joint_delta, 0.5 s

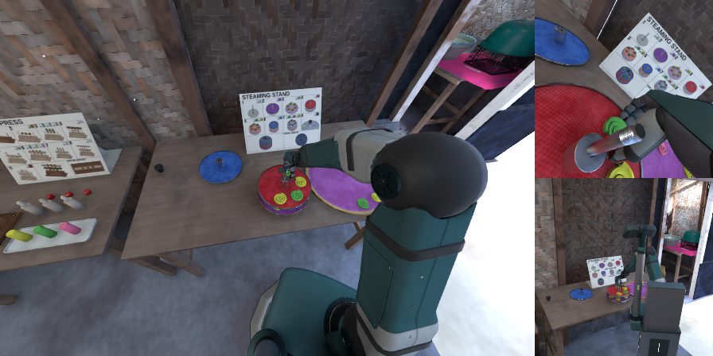R joints -34 23 115 6 0, 502 321 102, 0 0 -100, 82 57 0, 53, tips 14 11 124, 21 81 125, 4 78 125. Torso joints 565. Base. Head 24 53. Camera 8 204 708, 55 25 -80, 41 -91 0

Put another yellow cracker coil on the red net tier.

R542455483562500501t501502500i500500500m500503500 B500500500
